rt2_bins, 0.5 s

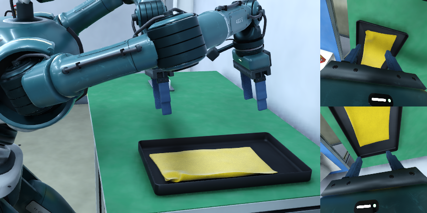R 559 -156 176, 22 1 -98, 0 100 1, 70. L 332 -153 169, 11 -17 -98, 2 99 -17, 70. Base. Camera 129 -1035 487, 21 92 -33, 98 -21 2

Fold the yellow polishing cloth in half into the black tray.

1 128 128 128 128 128 128 92 128 128 128 128 128 128 93 128 128 128
